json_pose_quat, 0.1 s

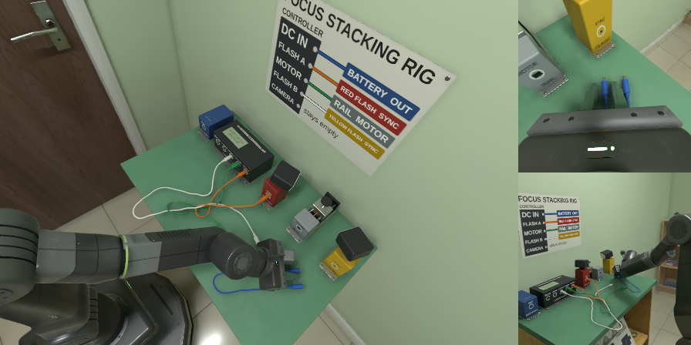R 532 -322 17, 54 -49 -69, -66 -75 0, 25. Base. Camera 303 -316 701, 46 33 -82, 70 -71 10
{"arm": {"position": [0.532, -0.322, 0.017], "rotation": [0.142, 0.858, -0.326, 0.370], "gripper": 0.025}, "base": [0.000, 0.000, 0.000]}

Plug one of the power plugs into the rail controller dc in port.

{"arm": {"position": [0.532, -0.321, 0.017], "rotation": [0.142, 0.858, -0.326, 0.371]}}
